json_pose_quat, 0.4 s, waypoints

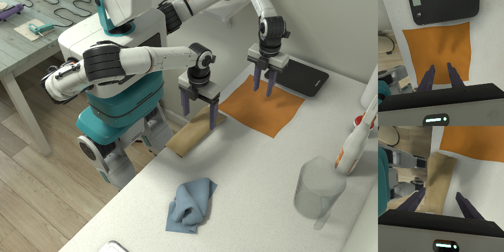R 355 43 985, 0 0 -100, 100 3 0, 100. L 451 293 992, 0 0 -100, 100 4 0, 41. Base. Camera 864 -595 1837, -44 51 -74, 77 64 -3
{"right": {"position": [0.355, 0.043, 0.985], "rotation": [0.001, 0.695, 0.719, 0.001], "gripper": 0.100}, "left": {"position": [0.451, 0.293, 0.992], "rotation": [0.000, 0.692, 0.722, 0.003], "gripper": 0.041}, "base": [0.000, 0.000, 0.000]}

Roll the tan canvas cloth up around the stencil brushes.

{"right": {"position": [0.355, 0.043, 0.978], "rotation": [0.001, 0.701, 0.713, 0.002], "gripper": 0.078}, "left": {"rotation": [0.001, 0.692, 0.722, 0.003]}}
